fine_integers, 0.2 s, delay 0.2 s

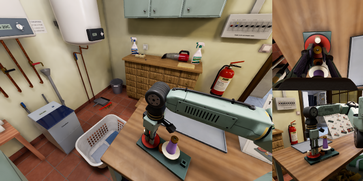R 510 113 906, 1 0 -100, 98 -21 1, 25. Base. Camera 233 43 1355, 72 40 -56, 49 -87 0
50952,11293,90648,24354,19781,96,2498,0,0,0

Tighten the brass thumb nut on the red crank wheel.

50767,11248,90605,27417,15370,-12,3993,-2,-1,0
